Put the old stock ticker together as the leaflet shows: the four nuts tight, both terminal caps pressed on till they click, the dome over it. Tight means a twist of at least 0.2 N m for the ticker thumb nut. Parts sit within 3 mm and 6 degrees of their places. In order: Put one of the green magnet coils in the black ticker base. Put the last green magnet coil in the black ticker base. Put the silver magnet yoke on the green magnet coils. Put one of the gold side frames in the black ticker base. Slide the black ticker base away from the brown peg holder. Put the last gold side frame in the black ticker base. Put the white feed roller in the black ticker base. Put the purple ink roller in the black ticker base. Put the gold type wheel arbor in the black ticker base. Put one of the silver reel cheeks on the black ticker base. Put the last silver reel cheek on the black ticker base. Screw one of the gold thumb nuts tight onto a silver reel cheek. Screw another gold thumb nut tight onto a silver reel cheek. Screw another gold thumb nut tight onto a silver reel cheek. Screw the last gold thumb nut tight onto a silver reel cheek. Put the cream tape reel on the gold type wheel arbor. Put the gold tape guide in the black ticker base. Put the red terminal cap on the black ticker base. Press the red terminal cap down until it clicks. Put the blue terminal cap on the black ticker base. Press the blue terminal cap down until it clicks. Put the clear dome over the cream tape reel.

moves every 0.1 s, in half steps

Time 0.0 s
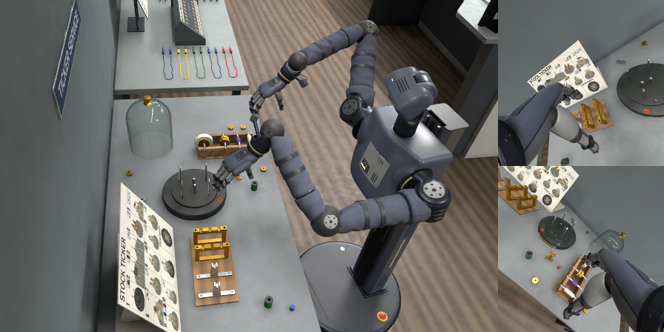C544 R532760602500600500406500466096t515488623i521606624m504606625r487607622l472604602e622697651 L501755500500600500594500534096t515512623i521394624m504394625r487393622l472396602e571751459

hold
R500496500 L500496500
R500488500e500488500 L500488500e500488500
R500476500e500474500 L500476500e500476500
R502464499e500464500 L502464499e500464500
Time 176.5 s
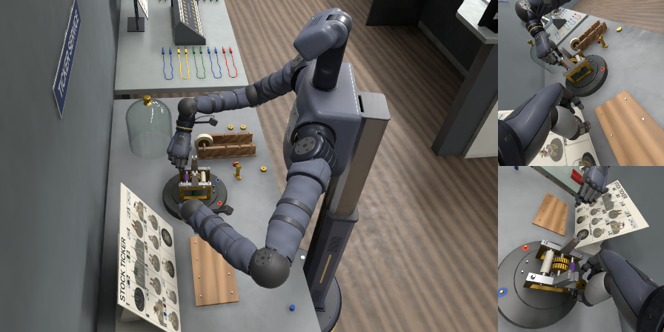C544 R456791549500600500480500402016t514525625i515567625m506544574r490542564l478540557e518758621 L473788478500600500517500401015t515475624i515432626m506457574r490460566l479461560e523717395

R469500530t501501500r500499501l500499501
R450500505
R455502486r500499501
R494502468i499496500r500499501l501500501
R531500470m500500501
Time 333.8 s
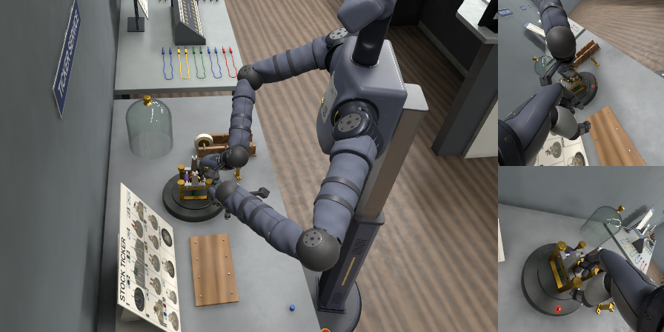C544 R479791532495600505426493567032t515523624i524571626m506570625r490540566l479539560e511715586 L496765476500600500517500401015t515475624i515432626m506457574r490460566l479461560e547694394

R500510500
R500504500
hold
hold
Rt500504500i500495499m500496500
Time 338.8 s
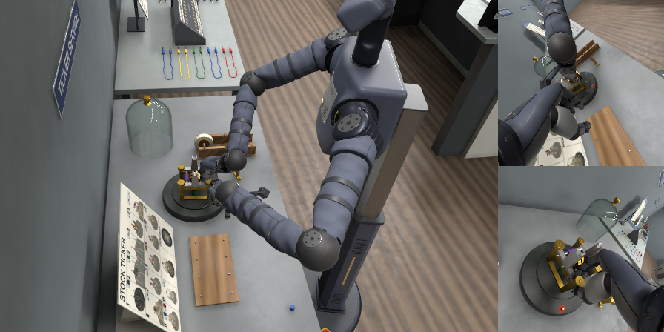C544 R479792532495600505434493575016t514530624i523561625m507563625r490540560l479540555e514720585 L496765476500600500517500401015t515475624i515432626m506457574r490460566l479461560e547695394

R503500503498536501500t503525491i499491497m499485494l500501498e504508479
R504498505498536501500t505528489i499490497m498483493r500501498l500500498
R504498505499534503500t506531487i498489496m498481491r500501498l500501498
R507500506499534503500t508531487
R507500506498536501500i498491496r499501499l500501499
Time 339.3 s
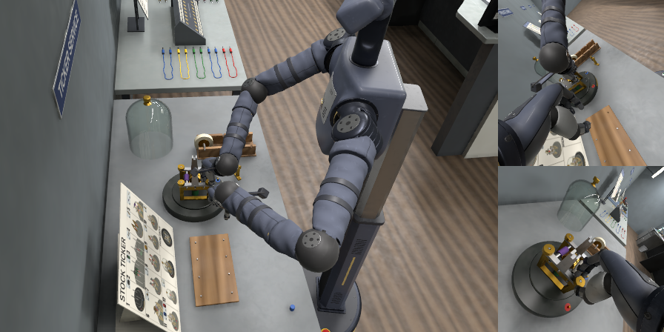C544 R479792532494600505464494593015t511531624i524559624m507564626r490541557l479542551e516722579 L496765476500600500517500401015t515475624i515432626m506457574r490460566l479461560e547695394

R509500505498536501500r499501499
R509500505498534501500t508524491i498493497m499485493
R509500505500522500500t503508498i499498499m499495498r501500500
R510500503500506500500t501499500i500501500m499500500
R510498503502480499500t501498500i500503500m499502500
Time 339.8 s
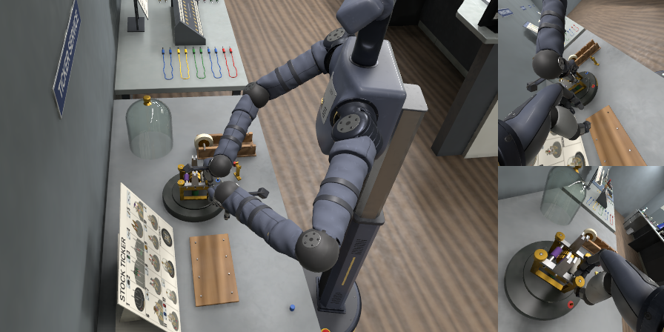C544 R479792532495600505480494598019t510529624i524561624m507565626r491542556l478542551e517724575 L496765476500600500517500401015t515475624i515432626m506457574r490460566l479461560e547695394

R507498501501456497500t501497500i500503500m500503500e488486529
R503500501503434497500t500497500i500503500m500504500
R502500499505422496500t502494500i500508501m500506500r499500503l500500503
R499500498503436497500t503495501i499508501m500504500r499499504l500499504
R497500497501458497500t503497500i499505500m500502499r499498507l501498506e488478524
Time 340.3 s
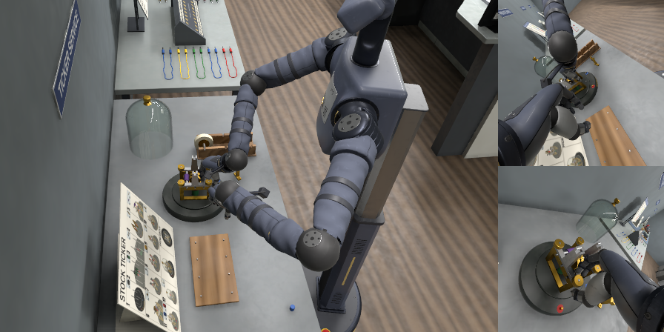C544 R480792532495600505430493571033t513522624i524570625m507571626r490541560l478541554e514720586 L497765476500600500517500401015t515475624i515432626m506457574r490460566l479461560e547695394

R497500497502480499500t502500500i500501500l500499503
R499500498500494500500r500500504
Rt501500500r500500502l500500502
Rt501504500i500497500m500496500r500500502l501499503
Rt501512500i500489500m500488500
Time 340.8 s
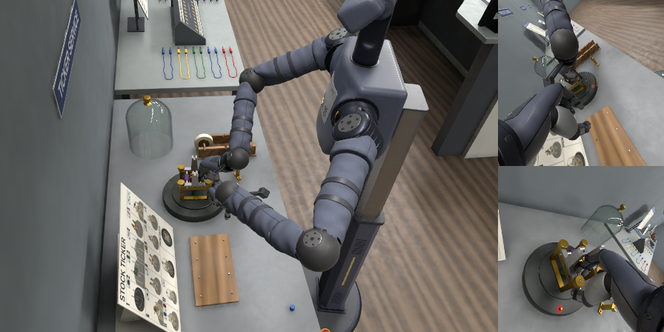C544 R479792532495600505426493567029t515525624i524569625m507569625r490540566l479540559e513718587 L497765476500600500517500401015t515475624i515432626m506457574r490460566l479461560e547694394

Ri500489500
Rt500503500i500497500m500498500
Rt501509497i499500499m499497497r500501499l500500499
Rt502520492i498495497m499492495r500500497l500500497
Rt503527489i498490496m499487494
